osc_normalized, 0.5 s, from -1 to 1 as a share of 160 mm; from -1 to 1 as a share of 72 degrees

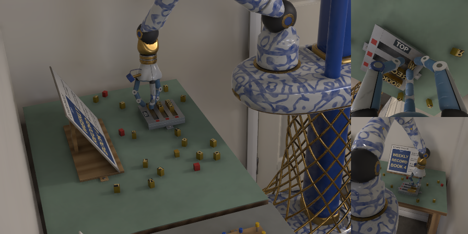R 485 -126 44, 8 13 -99, 2 -99 -13, 24, tips 0 -21 147, 18 10 147, -16 10 146. Base. Camera 915 1582 990, -25 -83 -50, -95 32 -5

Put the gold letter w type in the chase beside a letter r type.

[-0.004, 0.010, 0.078, 0.000, 0.000, 0.000, 0.49, 0.000, -0.014, -0.001, 0.015, 0.005, -0.001, -0.030, 0.012, 0.007, 0.000, 0.000, 0.000]
